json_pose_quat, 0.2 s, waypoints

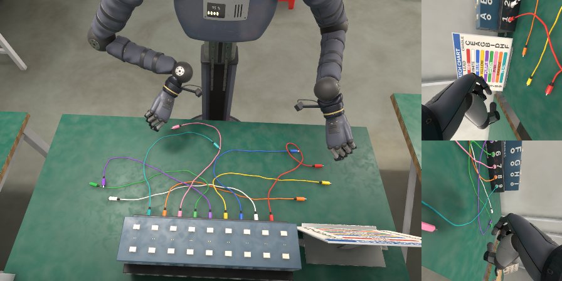R 244 -255 911, 3 -70 -72, 100 4 0, 9, tips 18 30 106, 18 64 108, 7 44 74, -10 40 66, -21 39 60. L 385 408 976, 20 67 -72, -96 28 0, 9, tips 18 -29 106, 18 -64 107, 7 -43 74, -10 -40 66, -21 -39 59. Base. Camera 791 -37 1760, -49 1 -87, -2 100 2
{"right": {"position": [0.244, -0.255, 0.911], "rotation": [0.271, 0.642, 0.668, -0.262], "gripper": 0.009, "thumb": [0.018, 0.030, 0.106], "index": [0.018, 0.064, 0.108], "middle": [0.007, 0.044, 0.074], "ring": [-0.010, 0.040, 0.066], "little": [-0.021, 0.039, 0.060]}, "left": {"position": [0.385, 0.408, 0.976], "rotation": [0.300, -0.557, 0.742, 0.224], "gripper": 0.009, "thumb": [0.018, -0.029, 0.106], "index": [0.018, -0.064, 0.107], "middle": [0.007, -0.043, 0.074], "ring": [-0.010, -0.040, 0.066], "little": [-0.021, -0.039, 0.059]}, "base": [0.000, 0.000, 0.000]}

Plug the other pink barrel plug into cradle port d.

{"right": {"position": [0.221, -0.219, 0.891], "rotation": [0.266, 0.653, 0.657, -0.266], "gripper": 0.010, "thumb": [0.018, 0.030, 0.107], "middle": [0.007, 0.044, 0.073]}, "left": {"position": [0.384, 0.408, 0.976], "gripper": 0.010, "thumb": [0.017, -0.029, 0.106], "index": [0.017, -0.064, 0.107], "little": [-0.021, -0.039, 0.060]}}
